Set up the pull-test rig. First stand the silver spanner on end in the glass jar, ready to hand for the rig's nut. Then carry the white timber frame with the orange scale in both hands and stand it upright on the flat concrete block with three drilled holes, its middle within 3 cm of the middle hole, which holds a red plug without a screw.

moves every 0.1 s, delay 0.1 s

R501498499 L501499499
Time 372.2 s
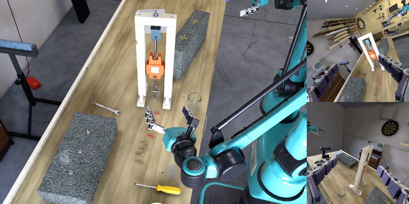C549 R583688559409515462462503593116e638635489 L507691414474511596594525522116e608635386

R498500496
R493502492
R483506484502499500500
R472511475504497500500
R461516465508495500500
R454519459512492500497
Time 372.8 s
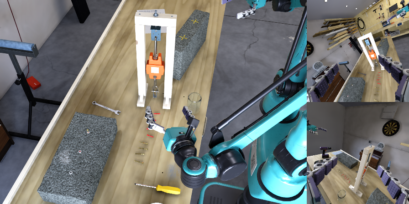C549 R577690554409516461460501592116e637635485 L507691414474511596594525522116e608635386

R452520457517489499500
R453520457520487499491
R454520459521486499500
R455520459521486500493
R455520460522485500500
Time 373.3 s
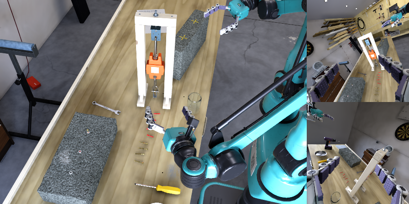C549 R559698539416525453448483584107e636634480 L507691414474511596594525522116e608635386

R456519460522485500492
R456519461522485499500
R456519461522486499492
R455519461522486499500
R455519461522486500493
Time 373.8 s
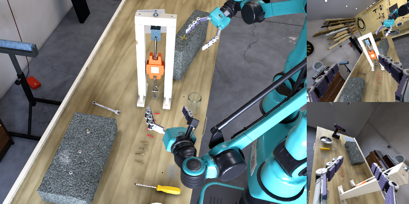C549 R541707523427541446432461563085e636634478 L507691414474511596594525522116e608634386

R455519461522485500500
R455520462522485500492
R454521464522486500500
R454523466522486500493
R453524468522486500500
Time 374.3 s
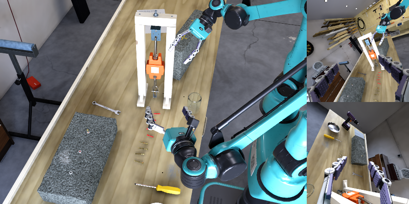C549 R522715508438558447422447533070e633634480 L507691414474511596594525522116e608634386

R453526471522485500492
R452528473522485500500
R451530476522485500493
R451532480522486500500
R451534483522486500495
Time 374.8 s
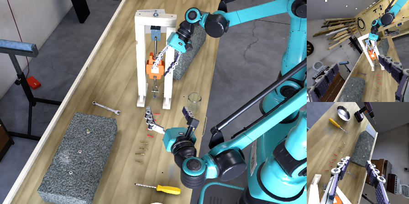C549 R501728495450574456418443496049e617637484 L507691414474511596594525522116e608634386

R452537488522486500500
R453538492522485500500
R454540497522485500500
R455542502522485500500
R456543507522486500500
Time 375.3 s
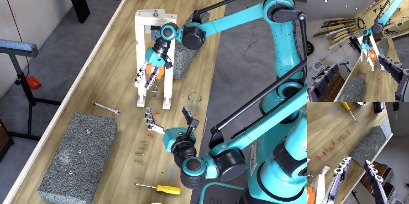C549 R481744491458586470422449463044e597645486 L507691413474511596594525522116e608634386

R458544511522486500497 L502498500
R460544516522486499500
R463545519522485499500
R465545524522485499500
R467545527521485500500
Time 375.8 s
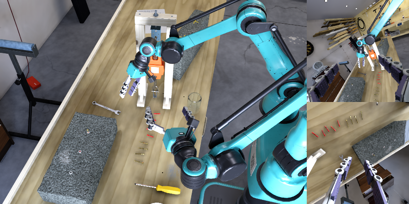C549 R464762496463592489433465435041e578658486 L507691413474511596594525522116e608634386

R469545530522486500500
R471545533522486500500
R472546537521486500500
R473548541520487500500
R475547542516489500500
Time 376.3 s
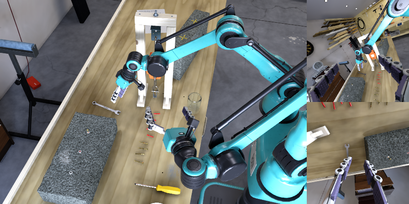C549 R452779507463593507446485417041e566671488 L507691413474511596594525522116e608634386

R477543541512492500500
R482535534508495500500
R488525525
R494514515
R498506508
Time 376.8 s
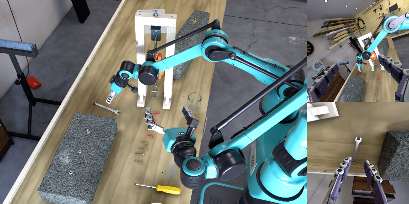C549 R443796521462591518456499410041e557689492 L507691413474511596594525522116e608634386

hold
hold
hold
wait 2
R501497501
R502496501
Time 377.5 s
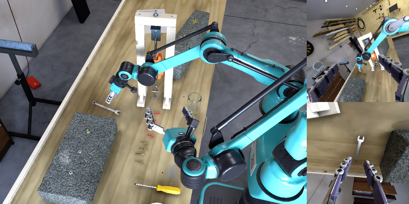C549 R442798523462591518456500410041e556692493 L507691413474511596594525522116e608634386

hold
hold
R501498500
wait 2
R501499500
R501504500e499509500 L502504500e497506499
R501512500e499517500 L502512500e497514499
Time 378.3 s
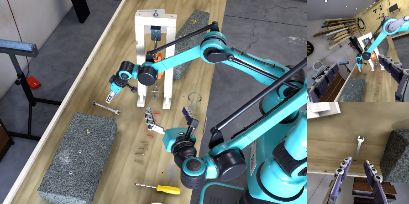C549 R442798524462591518456500410041e556691493 L507691413474511596594525522116e608634386

R501521500e498526500 L501522500e496522499
R501529500e498532500 L501529501e494527498
R501531500e498534500 L501531501e494528498
R501529500e498533500 L501529501e495528498
R501527500e499531500 L502527500e496528499
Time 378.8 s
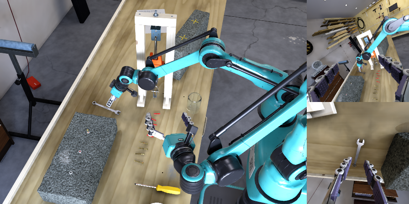C549 R442807524462591518456500410041e556700493 L507700413474511596594525522116e607642386

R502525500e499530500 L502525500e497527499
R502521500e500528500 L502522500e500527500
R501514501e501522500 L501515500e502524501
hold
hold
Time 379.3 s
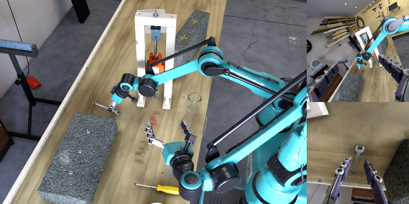C549 R442817524462591518456500410041e556711493 L507711413474511596594525522116e608654386

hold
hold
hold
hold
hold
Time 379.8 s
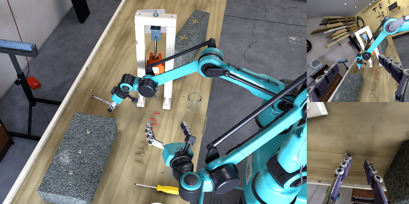C549 R442818524462591518456500410041e556711493 L507711413474511596594525522116e608654386

R499496505500501500500
R497495512500502500500
R493495523500504500500
R491497530500505500500
R491500528
R494502522500503501500
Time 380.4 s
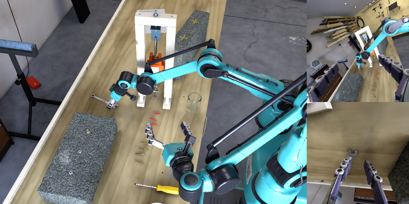C549 R440817531463591520452500412041e555716496 L507711413474511596594525522116e608654386

R497501513500502501500
R499500506 L502498500
hold
hold
hold
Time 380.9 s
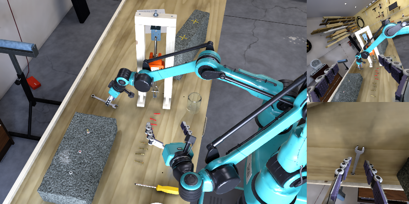C549 R438818535463591521450500413041e555718497 L507711413474511596594525522116e608654386

R501500500
R502502500
R502504501500501500500
R502505501
R502506501
R502506500
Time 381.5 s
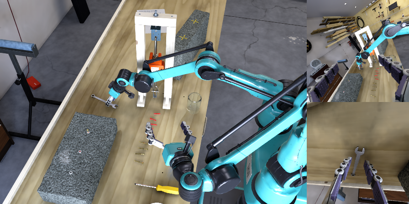C549 R438819535464591521450500413041e555719497 L507711413474511596594525522116e608654386

R501506500
R501506500
R501506500
R501506500
R501506500
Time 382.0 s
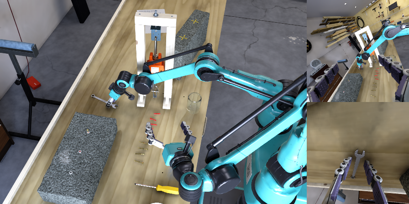C549 R438823535464591521450500414041e554722498 L507711413474511596594525522116e608654386

R501498500
hold
hold
hold
hold
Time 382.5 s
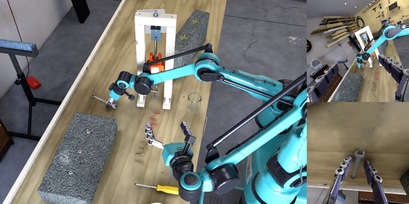C549 R438823535464591521450500414041e554721497 L507711414474511596594525522116e608655386

hold
R501498500500500500460
hold
hold
hold
hold
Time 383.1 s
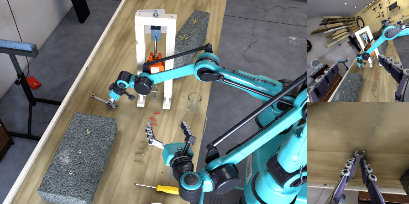C549 R438823535464591521450500414013e554722497 L507711413474511596594525522116e608654386

hold
R501497500
R501492500
R501485500
R501475500
R501468500
R501468500
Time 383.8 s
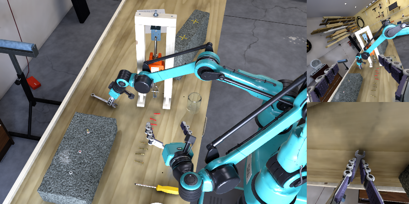C549 R438818535464591521450500414013e555718497 L507711414474511596594525522116e608654386

R501473500
R501483500
hold
hold
hold
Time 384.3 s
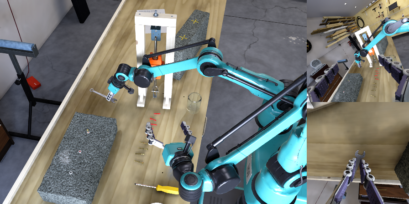C549 R438810535464591521450500414013e556714497 L507711413474511596594525522116e608654386

R505493499
R510487497
R519476493502498499500
R527466489503496497500
R533460487506492493500
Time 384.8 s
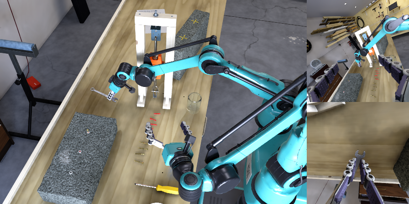C549 R442806534464591522451501413013e560705496 L507711414474511596594525522116e608654386

R535459487508488490500
R535461488510485487500
R533464490511484486500
R533466491511483485500
R534468492511483484500
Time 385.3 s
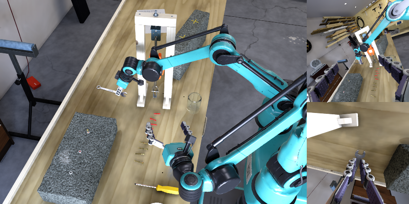C549 R454792529472592526466516407013e566692492 L507711413474511596594525522116e608654386

R535469492510483484500
R536470493510484484500
R538470494509484484500
R539471494509484483500
R540472494509484483500
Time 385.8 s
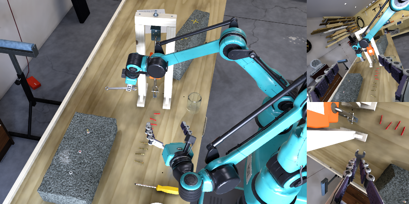C549 R469779526486593535496535406013e575680486 L507711413474511596594525522116e608654386

R541474495508484483500
R543475497508484482500
R544477497507484482500
R545478498507485481500
R546480499507485481500
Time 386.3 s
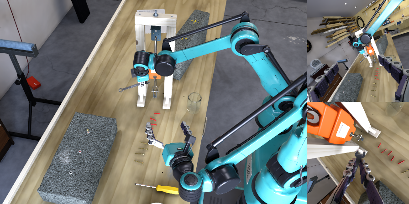C549 R484771524498590543523542412013e582674484 L507711413474511596594525522116e608654386

R547481500507485481500
R549483501506486481500
R550485502505486480500
R550486503505486479500
R551488504505487479500
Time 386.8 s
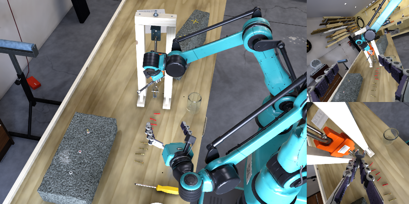C549 R504763524512584552554539425013e593666481 L507711413474511596594525522116e608655386

R552490504504487479500
R553492505503488479500
R553494506503488478500
R554495507503489478500
R554497508503489478500
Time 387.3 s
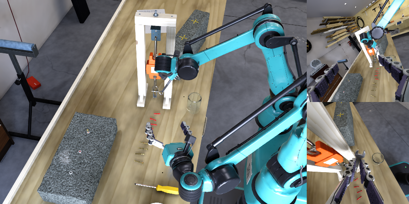C549 R523760526524577559574525437013e599663479 L507711413474511596594525522116e608655386

R555499509502490479500
R555501509501491480500
R550502509501494484500
R543502508500496489500
R533502507
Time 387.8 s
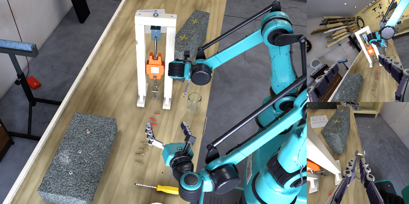C549 R546760530536566566586503450013e606660479 L507711413474511596594525522116e608655386

R523501505
R513500503500500499500
R507499501
hold
hold
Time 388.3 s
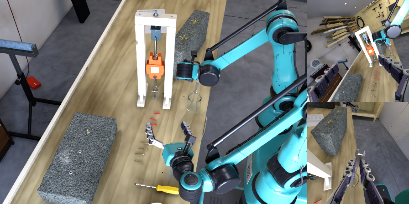C549 R553761531538565566587500451013e609659479 L507711413474511596594525522116e608655386

hold
R501503500
R501509500
R501520500
R501530500498500501500
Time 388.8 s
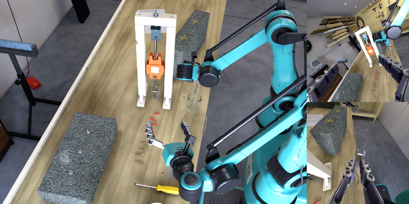C549 R553764531538565566587500451013e607660480 L507711413474511596594525522116e608655386

R501538501497500502500
R501543501495500503500
R502544501494500503500
R502542501494500503500
R502538500495500503500
